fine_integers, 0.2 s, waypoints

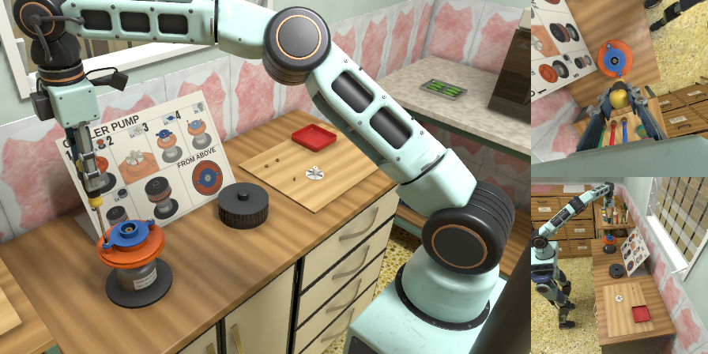R 577 317 1183, 2 0 -100, -99 12 -2, 31. Base. Camera -81 547 1637, 56 -59 -59, -71 -70 3
57677,31685,118310,-20793,23373,-184,3080,0,0,0

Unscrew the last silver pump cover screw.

57691,31785,117911,-25600,18154,-116,2195,4,9,2
